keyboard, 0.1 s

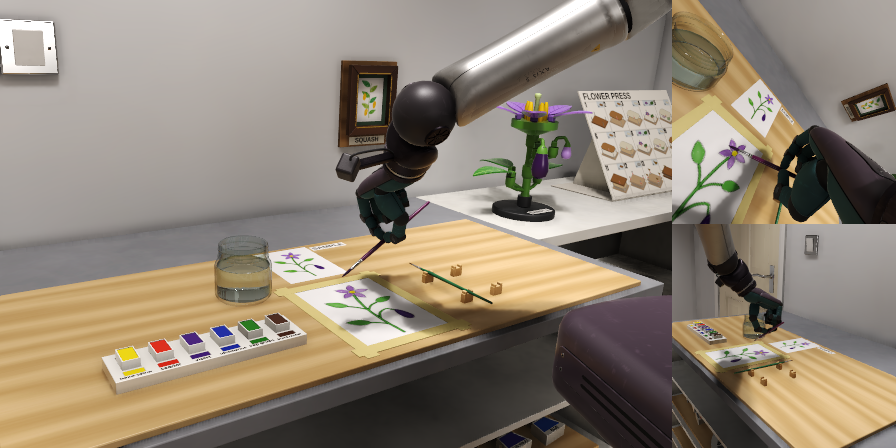R 86 277 850, 24 96 15, -51 -1 86, 0, tips 17 37 106, 19 53 109, 7 44 65, -10 42 58, -21 40 53. Base. Camera 359, 1 28 96, 100 -4 0

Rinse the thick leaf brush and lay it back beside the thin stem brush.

> d3 f10 w3
